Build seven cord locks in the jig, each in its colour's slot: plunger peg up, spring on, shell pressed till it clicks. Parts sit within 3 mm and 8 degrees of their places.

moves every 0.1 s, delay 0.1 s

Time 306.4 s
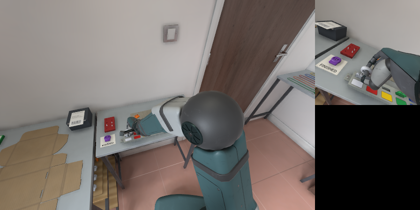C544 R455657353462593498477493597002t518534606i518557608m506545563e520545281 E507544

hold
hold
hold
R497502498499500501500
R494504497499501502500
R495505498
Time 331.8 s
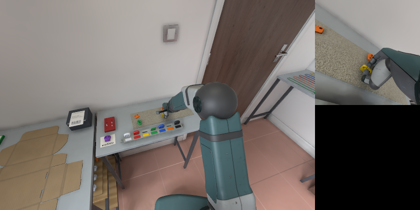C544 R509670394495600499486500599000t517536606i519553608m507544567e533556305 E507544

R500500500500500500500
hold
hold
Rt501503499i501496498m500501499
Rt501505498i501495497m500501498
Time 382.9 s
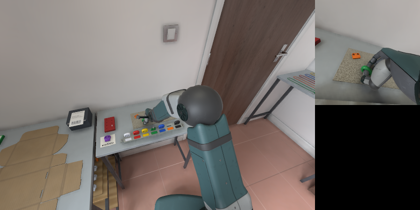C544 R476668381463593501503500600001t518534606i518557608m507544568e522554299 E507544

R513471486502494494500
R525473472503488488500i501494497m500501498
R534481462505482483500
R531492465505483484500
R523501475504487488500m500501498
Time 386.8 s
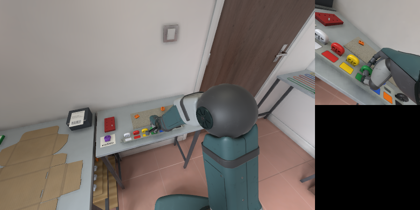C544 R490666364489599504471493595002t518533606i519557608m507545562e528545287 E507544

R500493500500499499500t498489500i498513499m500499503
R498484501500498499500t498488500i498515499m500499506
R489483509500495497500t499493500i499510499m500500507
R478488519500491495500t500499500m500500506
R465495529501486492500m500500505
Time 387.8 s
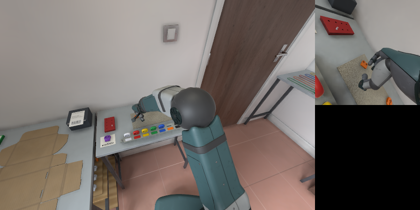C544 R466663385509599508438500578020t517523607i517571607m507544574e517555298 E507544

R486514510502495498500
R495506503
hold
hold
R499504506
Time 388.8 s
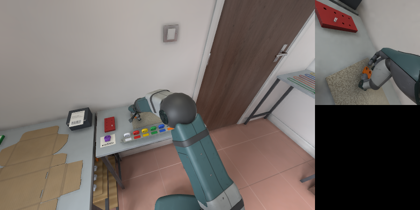C544 R460672392512599511433500574020t517523607i517571607m507544574e511566307 E507544

hold
Ri500500501
Rt500504500i500496501
hold
Rt501504500i501495500
Ri501495500
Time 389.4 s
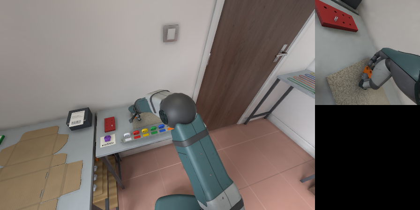C544 R460672392512599511433500574015t517526607i517568608m507544574e511566307 E507544

Rt500502500i500495500
Rt500502500i500495500
Rt499499499i500499499
Rt500501498i500498498m500500497
R500500500499502501500
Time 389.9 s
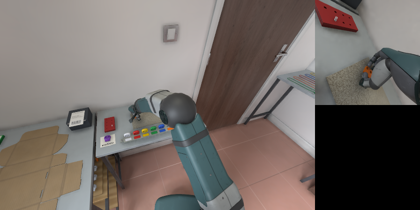C544 R460672392512599511433500574012t517527607i518564608m507544574e511566307 E507544

R502500499495513508500t501503499i501497499m500500497
R504500497490524515500m500500497
R505501496489530519500m500500497
R505501496490531521500i500496499m500500497
R504501497493531523500m500500497
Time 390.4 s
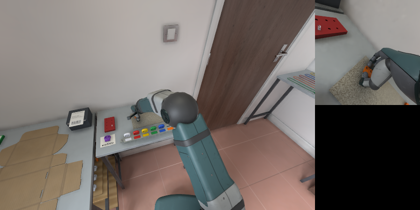C544 R461672391495600498458499591011t518528606i518565608m507544569e512565307 E507544

R504501497495529524500
R503502497498527526500
R503502497501526528500
R503502498503523530500
R502502498505519529500
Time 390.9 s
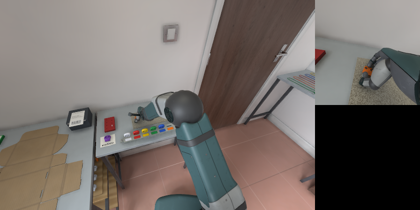C544 R461672389450587505510499600011t518528607i518564608m507544567e515563305 E507544

R501502499504511518500
R500501499501504507500
R500501500
hold
Rt499501499i500497499
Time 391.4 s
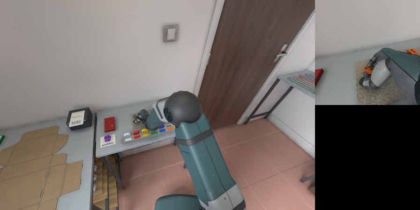C544 R460671389431570520528500596011t518528606i517565608m507544567e514564307 E507544

R500501500500500500500t500501500i500499500
R500501500500500501500t500499500i500501500
Rt500497500i500504500
R500500500t499494501i499506500
R500492500500499499500t499492501i499509500m500500503
R500485500500498496500t499495500i499506500m500500505
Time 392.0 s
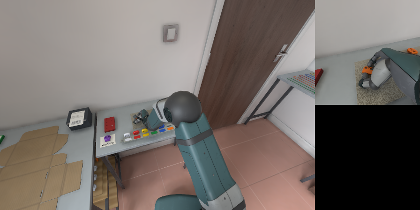C544 R461671389431569520528501596017t518524607i517569608m507544567e514565307 E507544

R500486500498489483500t499498499m500500506
R500491501495479469500m500500505
R500495500497471463500
R500497500500466464500
R500498500504463466500
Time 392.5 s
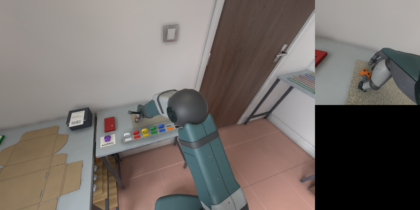C544 R462667389464593500495498600023t517520606i516574608m507543574e516560303 E507544

R500499499508460469500
R500499499513459472500
R500499499517460475500
R500500498522460477500
R500500498526462478500
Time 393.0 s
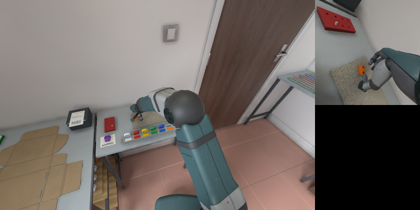C544 R464667389514598516429499571023t517520606i516574608m507544574e514561303 E507544

R501501498531465481500
R501502497532471484500
R501501497522483490500
hold
R501500501501499499500
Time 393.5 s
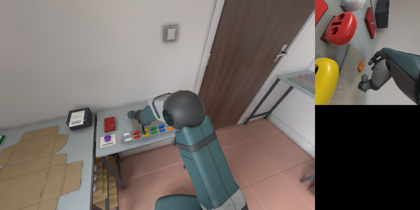C544 R464666390519573565404500529023t517520606i516574608m507544574e513559300 E507544

hold
hold
R497510501501499500500
R494517502502498500500
R495514502
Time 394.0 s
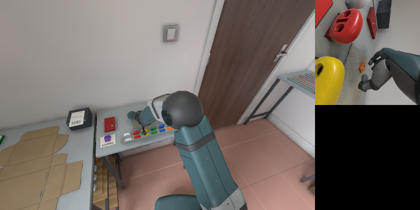C544 R463669390519573566404500528023t517520606i516574608m507544574e512560301 E507544

hold
hold
hold
hold
R500500500t501505500i501495500
hold
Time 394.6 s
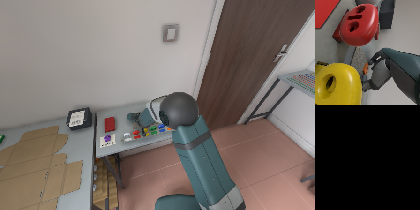C544 R463671391519572567404500527023t517520606i516574608m507544574e511562303 E507544

Ri501495500
Ri500495500
Rt500502500i500495500
R500500500t499498500i500499500
Rt499500499i500498498m500500499
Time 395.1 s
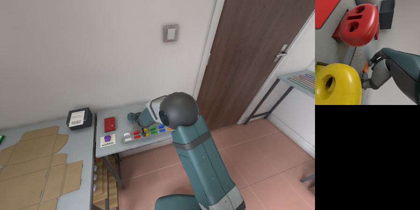C544 R463671391519572567404500527015t517525607i517567608m507544574e511562303 E507544

Rt500500499m500500497
R500500501493504502500t501503499i501497499
R500500501482513506500m500500497
R501500501475520511500m500500497
R501500501474525513500t500501500m500500497
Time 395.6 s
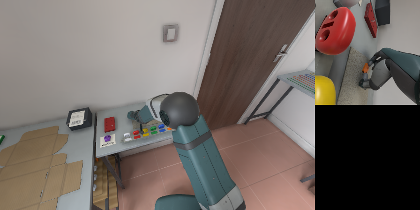C544 R463671390521586546409499542015t517525606i518567608m507544570e512562303 E507544

R501500501477527514500i500497499
R501501501480528516500
R501501501483530517500
R501501501485531518500
R501501500488531519500
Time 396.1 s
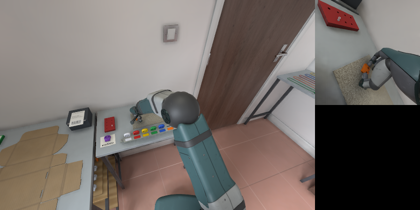C544 R463672389508599507439500579015t517525606i517567608m507544568e512564305 E507544

R501501500490531520500
R501501500493531522500
R502502500495530523500t500501499
R502502499497528525500i501496499m500500499
R501502499499526527500
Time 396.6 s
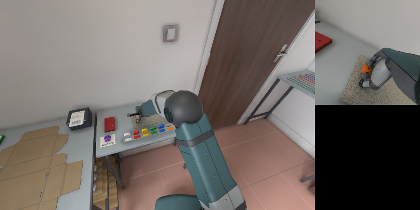C544 R462672389469595497490500600015t517525606i517567608m507544568e514563305 E507544

R501502499502524529500
R501502499505522530500m500501499
R501501499505515524500
R501500499503507513500
hold
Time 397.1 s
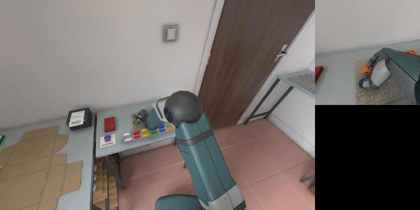C544 R461672389431570519527500596015t518525606i518567608m507544566e514564307 E507544

R500500500i500497499
Rm500499501
R500496501
R500489501
R504485502499496492500
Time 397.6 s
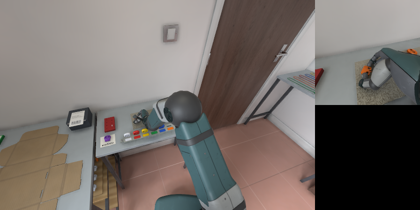C544 R461671389431570520528500596015t518525606i517567608m507544567e514564306 E507544

R513486505495488477500
R520490508495480467500
R521494508497474464500
R520497508500470466500
R519497507503467468500
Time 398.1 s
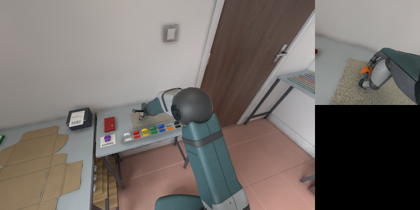C544 R470666392468595500496499600015t518525606i517567608m507544567e519559303 E507544

R518498506507464470500
R518499506511463472500
R518501506515464474500
R518501506519465475500
R520501506523467476500
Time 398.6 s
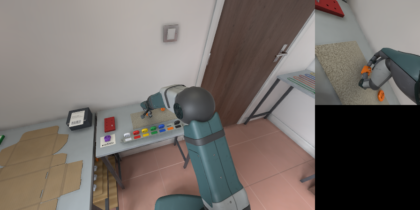C544 R481666395517597516436499577015t518525606i517567608m507544567e520559304 E507544

R521502506528470477500
R520506506527477481500
R515511504521486487500
R510511503513493492500
R505506501506497497500
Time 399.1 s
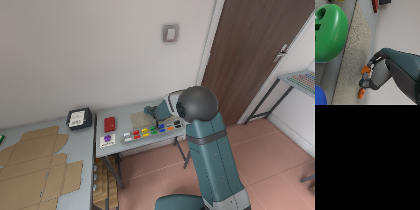C544 R490668400530572563410500544015t518525606i517567608m507544567e522559305 E507544

hold
R500500500500500500500
hold
Ri500499500
Rt501500500i500499500
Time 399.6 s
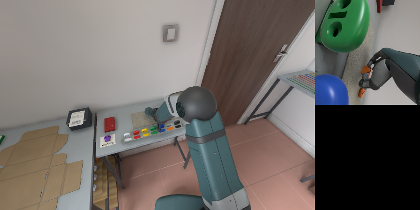C544 R491669400530569565409500542015t517525606i517567608m507544567e522560306 E507544

Rt500498500i500502500
Rt500495501i500504499
Rt499493500i499508499m500500502
Rt499496500m500500504
Rm500500505
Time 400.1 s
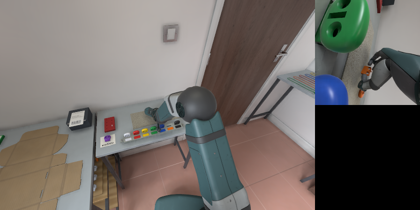C544 R491669400530569565409500542023t517520607i517572607m507543568e522560306 E507544

Rm500500504
R501499501493505505500m500500503
R501496503480516512500
R502495504472525519500
R502496503472531522500
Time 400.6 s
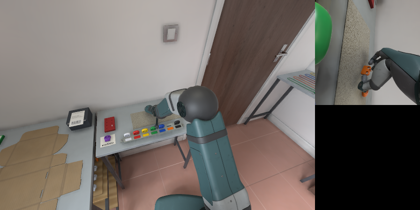C544 R492668401529587540420499560025t517519606i516575607m507543574e523559306 E507544

R502498502477534523500
R502499502482536524500
R502499502486538526500
R502499502489539527500
R502500501493530521500
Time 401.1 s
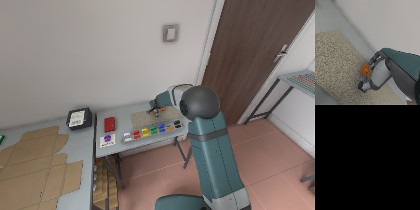C544 R491668400496600499475499597025t517519606i516575607m507543574e525561308 E507544

R501500500497515510500
R501500500500504503500
hold
hold
R501500500500512509500t501511500i502488501
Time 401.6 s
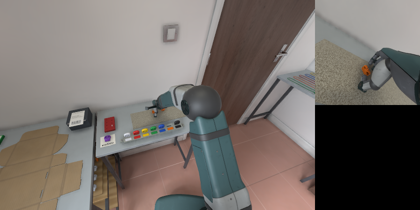C544 R491668400486599498488500599025t517519606i516575607m507543574e526561308 E507544

R501501499500523519500
R502501498502527524500t501510500i501489500
R502502498505526526500i500498499
R502504499507524527500t499496499i500498498m500500499
R502505499508521526500t499496500i500499500m500500501
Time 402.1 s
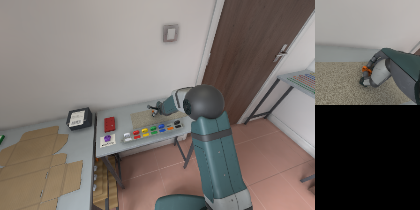C544 R490669400453587515528499596007t518531607i518563608m507543574e527559307 E507544

R502504499506512517500t499500500
R501501499503504507500t501503500
Rt501504500
R500500500500500500500t500501499i500498499m500500499
Rt500504500i501495500m499500500
Rt500504500
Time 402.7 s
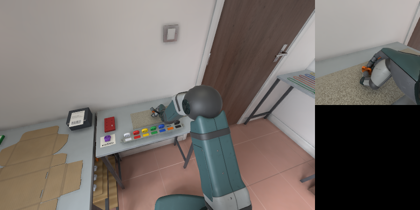C544 R490669400439574529543500590006t517531606i518561608m507543574e527561309 E507544

Ri500495500
Rt500503500i500495500
Rt500503500i500495500
Ri501495500
Rt500499499i500499499
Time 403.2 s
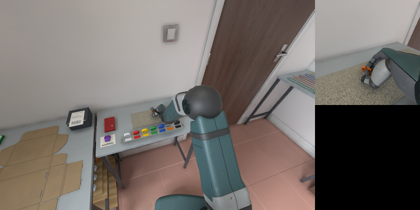C544 R490669400439574529543500590000t518535607i519555608m506543574e527561309 E507544

Rt500500498i500498498m500500498
R500500500499499498500m501500497
R499500500495492488500t501503499i501497499
R499500501492484478500m500500497
R499499501492478473500m500500497
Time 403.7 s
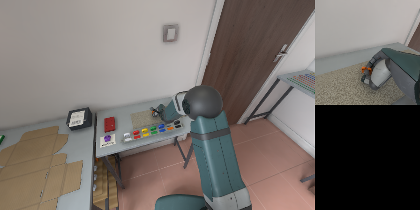C544 R490670400446582521535500594000t518535605i519553607m507543571e527560308 E507544

R500499501494475473500i500498499m500500497
R499499501497473474500m500500497
R499499501499471476500t500503499
R499499500502470477500
R499500500505470478500
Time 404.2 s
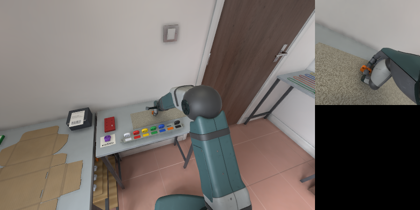C544 R492670400483598499493500600000t518536606i519553608m507543567e526561308 E507544

R499500500508469479500
R499500500508471480500
R499500500505482488500
R499500500502493496500
hold
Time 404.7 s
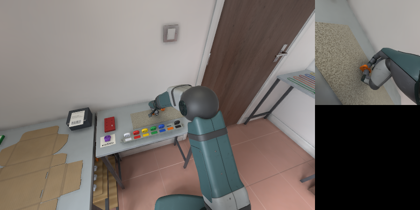C544 R492670400516598510446500584000t518536606i519553608m506543567e524561308 E507544

R500500500500500500500
Rt500503499i500497499m500501499
Rt501504498i501496498m500501498
R501499500t500505498i501495498m500501498
R501495500m500501497
R502490498
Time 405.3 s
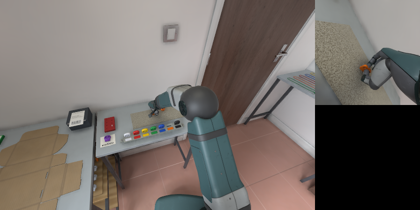C544 R492670400516598510445500584000t518536606i519553608m506544565e524561308 E507544

R508484490500503502500t501505498
R517480480501505503500
R529482467501508505500
R538488456501512506500
R542495452501513507500
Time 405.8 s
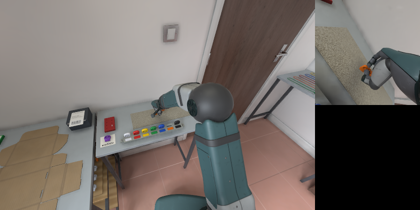C544 R499662392513599511452497588000t518536606i519553608m507545563e529552299 E507544

R541500454502513506500
R531505466501510505500
R519508480500506503500
R509510492
R504509498500501500500
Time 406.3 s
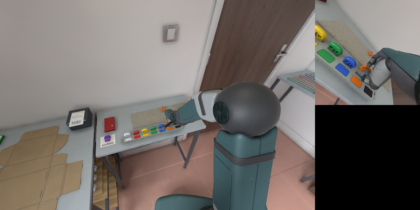C544 R516662372505599512470490595000t518536606i519553608m507545563e536544287 E507544

R502506500
R501503500
hold
hold
R501501500501502501500
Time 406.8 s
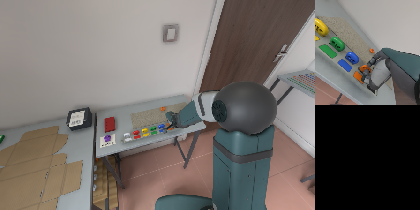C544 R517665372505599512471490595000t518536606i519553608m507545563e536544288 E507544

R501502501502503503500
R501504501
R500505500501501501500
R499505500
R499505500
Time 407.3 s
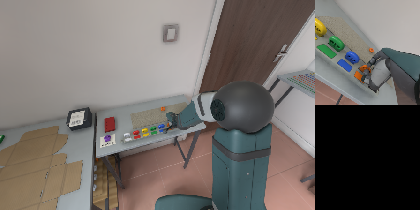C544 R517667372503599514474488596000t518536606i519553608m507545563e536545289 E507544

hold
R500502500
hold
hold
Rt501504499i501496498
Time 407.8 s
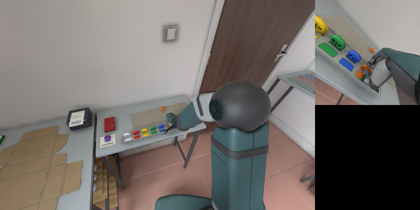C544 R517668372503599514474487596000t518536606i519552608m507545563e536546290 E507544

R500500500500501501500t500501499i500499499
Rt500499500i500501500
R500499500500500500500t500496500i499503500
R500490500t500495501i499505500
R498482500500498499500t500494501i499509500m500499505
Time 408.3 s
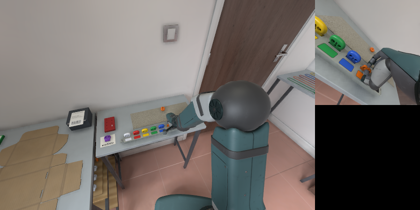C544 R517667372502599514475487596001t518533606i519554608m507545563e536545289 E507544

R487482499500494497500t500499500i499506500m500498507
R472487500500489496500t500502500m500498508
R457491501501484494500m500500506
R446494500501480493500m500500502
R439496499502479492500m500500502
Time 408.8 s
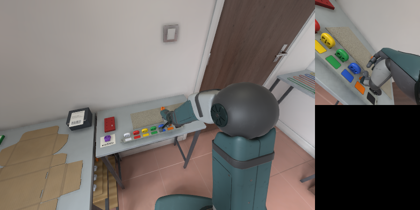C544 R506660372506599515460489591005t518532607i518561608m507543571e534543285 E507544

R437498499502478492500m500500502
R436499499503478493500
R435500498503479493500
R435501498504480494500
R436502498504481494500
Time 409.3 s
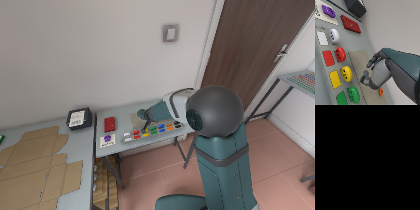C544 R475659372513596523427494568004t518533607i518561608m507543574e522547288 E507544

R436503497505481494500
R436504497505482495500
R436506497505483496500
R439508498505484496500
R449511498505487497500
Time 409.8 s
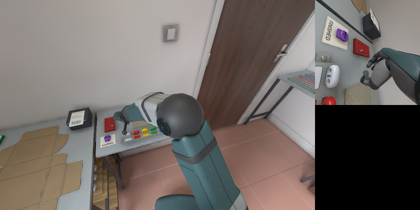C544 R439661372514592537407499537004t518533607i518561608m507543574e505558293 E507544

R462514498504491498500
R478510498502495499500
R492504498501498500500
hold
R500499499
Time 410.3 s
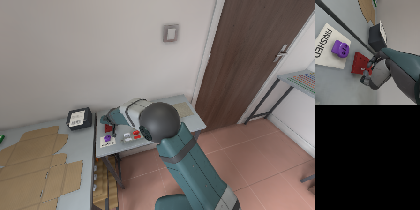C544 R426665372512590542403501526004t518533607i518561608m507543574e499564295 E507544

hold
R500500500
R499501500
R497504501
R496506501
R498506501
